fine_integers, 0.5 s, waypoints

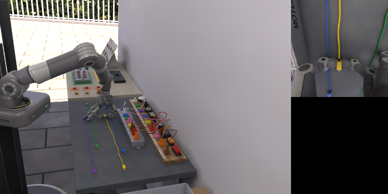R 384 433 4, -1 0 -100, -89 -45 1, 9, tips 0 -18 157, 30 117 163, 0 14 159, -30 117 164. Base. Camera 910 -1108 863, -15 91 -39, 98 19 6
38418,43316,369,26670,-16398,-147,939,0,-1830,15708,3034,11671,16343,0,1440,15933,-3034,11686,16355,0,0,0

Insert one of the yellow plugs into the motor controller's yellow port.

38672,43368,2596,26770,-16492,-7,0,0,-1464,15504,3034,10232,17314,0,770,15620,-3034,10242,17330,0,1,9
